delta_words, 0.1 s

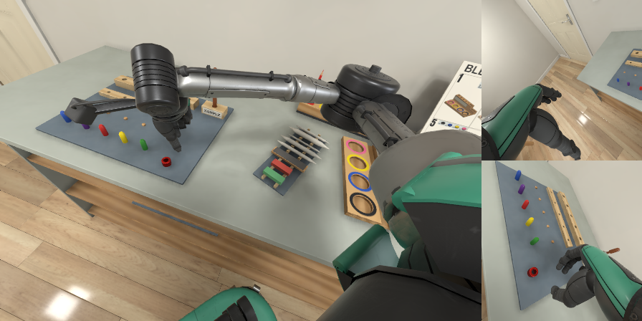R -117 321 323, 14 99 5, -38 1 92, 31, tips 15 24 124, 24 70 125, 7 70 125, -10 40 66, -21 39 60. L -453 -76 97, 0 100 0, 76 0 -65, 96, tips 15 12 123, 21 -106 124, 4 -106 125, -13 -107 122, -28 -104 102. Base. Head -32 39. Camera 1213, 9 76 65, 99 -11 0

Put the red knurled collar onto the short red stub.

R left 26 down 30 near 10 ccw 6 close 1t500500500i500501500r500500500l501500500 L right 0 B500500500 E500500
